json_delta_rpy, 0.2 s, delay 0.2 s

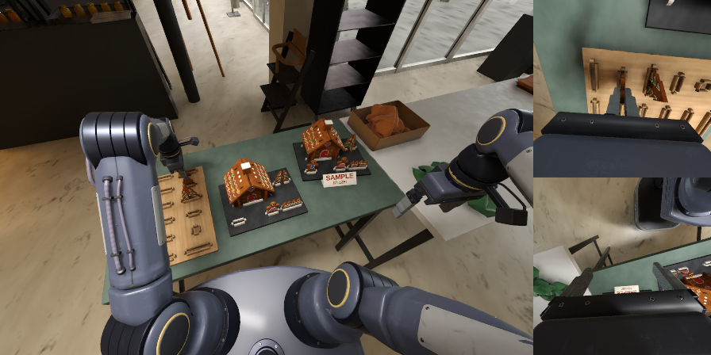R 215 -394 1119, 0 0 -100, 0 100 0, 110. L 568 265 899, 0 0 -100, -98 -21 0, 8. Base. Camera 45 -9 1537, 59 -7 -81, -12 -99 0

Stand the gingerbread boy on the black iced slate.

{"left": {"position": {"x": -14.6, "y": -15.4, "z": 33.3}, "grip": 0.00}}
